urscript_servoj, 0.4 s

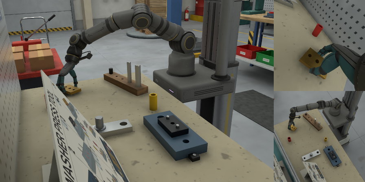R joints -12 53 -40 75 78 59 -76, 617 -29 21, -8 15 -99, 90 44 0, 50, tips 13 9 105, 20 71 105, 6 71 105. Torso joints 535. Base. Camera 722 1095 442, -33 -86 -38, -93 37 -3
servoj([-0.2040, 0.9227, -0.7040, 1.3083, 1.3564, 1.0249, -1.3328])
rq_move(96)
set_thumb([0.013, 0.009, 0.105])
set_index([0.020, 0.071, 0.105])
set_middle([0.006, 0.071, 0.105])
set_torso([0.535])
set_base([0.000, 0.000, 0.0000])

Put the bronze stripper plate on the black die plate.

servoj([-0.4267, 0.7783, -0.7791, 1.4009, 1.2543, 0.8984, -1.0399])
rq_move(142)
set_thumb([0.015, 0.037, 0.099])
set_index([0.019, 0.057, 0.104])
set_middle([0.005, 0.057, 0.102])
